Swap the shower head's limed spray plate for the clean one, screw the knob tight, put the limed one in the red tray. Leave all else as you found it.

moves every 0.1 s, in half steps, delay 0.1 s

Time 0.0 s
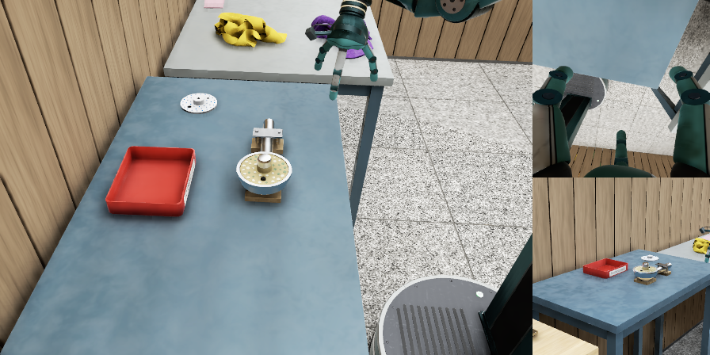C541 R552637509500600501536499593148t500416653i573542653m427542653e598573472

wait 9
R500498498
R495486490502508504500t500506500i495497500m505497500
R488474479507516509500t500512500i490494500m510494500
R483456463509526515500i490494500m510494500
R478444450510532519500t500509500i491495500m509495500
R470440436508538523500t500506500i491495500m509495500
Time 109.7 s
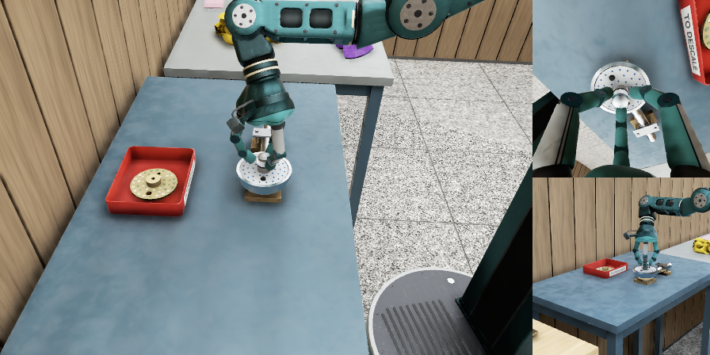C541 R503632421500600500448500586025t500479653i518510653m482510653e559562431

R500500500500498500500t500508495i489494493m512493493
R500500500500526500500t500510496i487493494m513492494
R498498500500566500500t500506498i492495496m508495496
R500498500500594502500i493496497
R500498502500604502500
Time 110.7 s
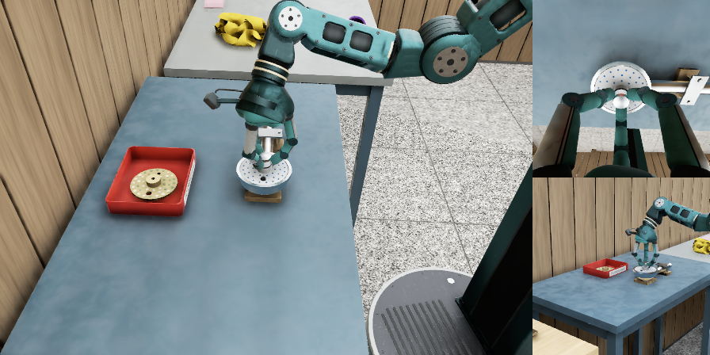C541 R503632421501600500567499574021t500481651i516509651m484509652e581585428

R500498500502552502500t500501500i499500500m501500500
R500498500502520500500t500499500i501501500m499501500
R500498500t500498500i501501500m499501500
Rt500497500i502501500m499501500
Rt500497500i502501500m498501500
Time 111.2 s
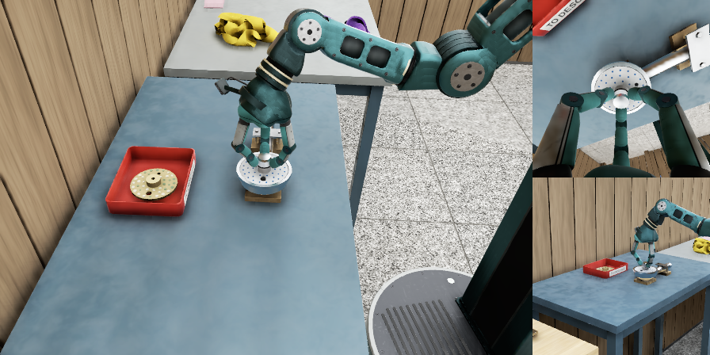C541 R503632421500600500588500547025t500479652i518510652m482511652e583586427

Rt500492500i507504500m492505499
Rt500492500i508505500m491505499
Rm493504500
Rt500497501
R500500500500476500500
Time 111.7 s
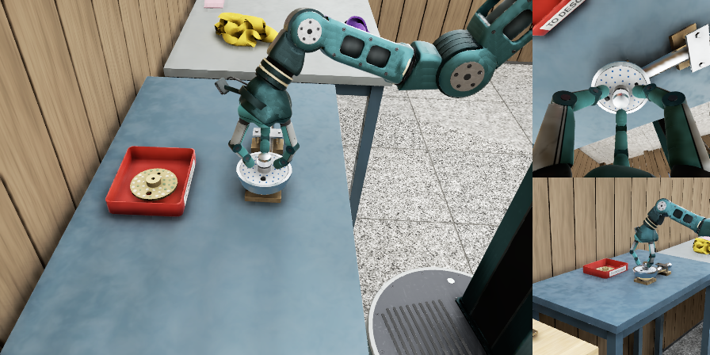C541 R503632421500600500588500547043t500470652i525515652m474515652e583586427

R500500500500432500500
R500500502500400500500
R500500502498392500500
R498500502498390500500
R498500500500390500500
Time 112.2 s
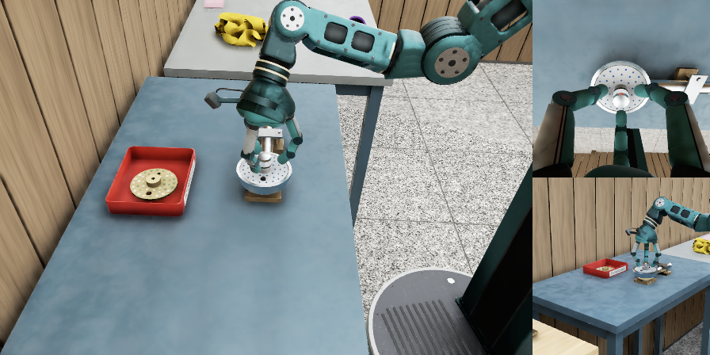C541 R503632421500600500542500591045t500469653i527515652m473516652e576581430

R498498500500392500500t500506499i496498500m504497500
R498498500500398500500t500512499i491495500m509495500
R500498498498414500500t500512500i490495500m510494500
R500500498498450500500t500511500i490494500m510494500
Rt500500499i498499499m502499499
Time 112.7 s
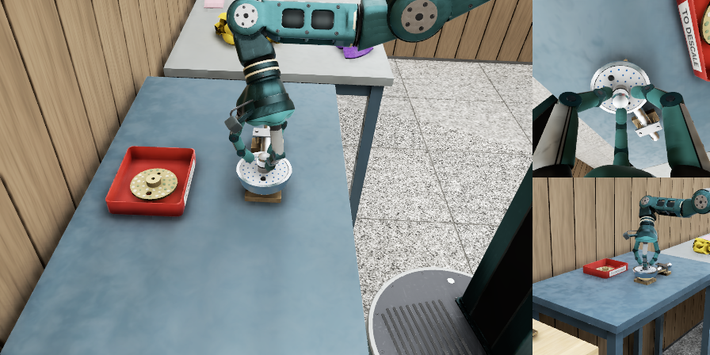C541 R503632421500600500451500587029t500478652i520512652m479512653e559562431

R500500502502498500500t500503497i496498497m505497496
R500502502502516500500t500507495i492495494m510494493
R500502500500554500500m509495495
R500498500500586500500t500505498i496497498m505497498
R500498500500602500500i496497498m505497498
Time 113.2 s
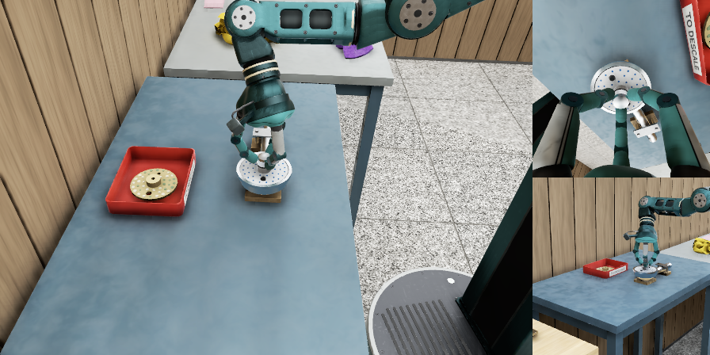C541 R503632421500600500468500595022t500480651i516509650m483510651e564569431

R500498500500606500500
R500498500500608500500t500506497i494496497m507495496
R500500500500608500500t500507497i493495496m508495496
R502500500500610502500t500508497i492495496m509494495
R500498500500600502500t500505498i494496497m506496497
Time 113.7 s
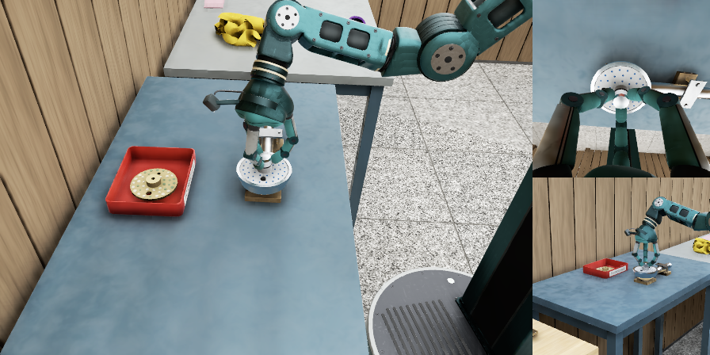C541 R503632421501600500563499578022t500480651i516510650m483510651e580584429

R500498500500562500500t500501499i498499499m502499499
R500498500500526500500t500499500i501500500m499500500
Rt500498500i501501500m499501500
R500498500502492500500t500498500i502501500m498501500
R502500498502450500500t500497500i502501500m498501500
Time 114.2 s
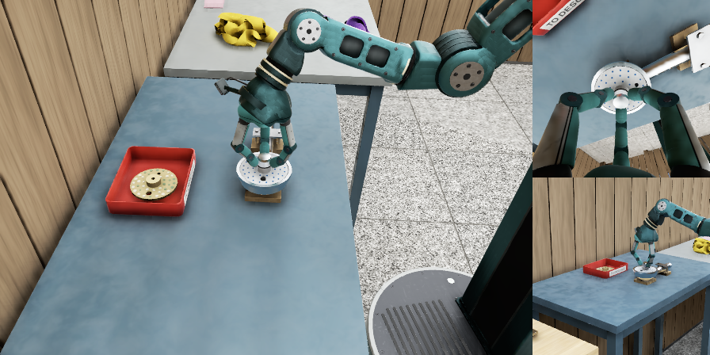C541 R503632421500600500588500548026t500479651i518510651m481511651e583586427

R502502500500410500500t500493500i506503500m494503500
R498500502498392500500t500493501i507504501m493504501
R498500502498390498500t500494501i507504501
R498500500500390500500t500496501
R498500498500392500500t500502501i499499501m502499501
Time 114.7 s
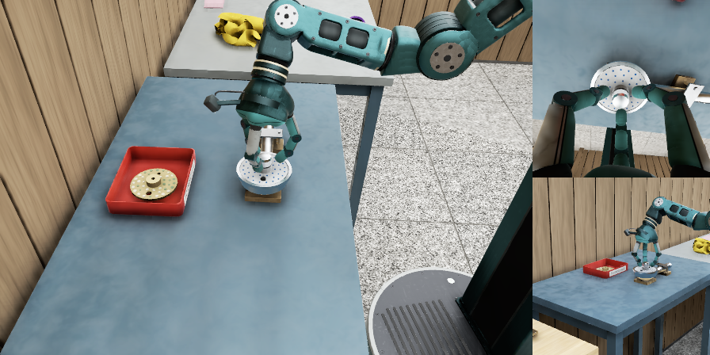C541 R503632421501600500521500598042t500471652i525514652m474515652e570576431

R500498498498394500500t500509501i493496501m508496501
R500498500498402500500t500512500i491495501m510494500
R500500500500436500500t500512500i490494500m511494500
R500500500500474500500t500506500i495497500m506497500
Rt500500499i495497499m501500499
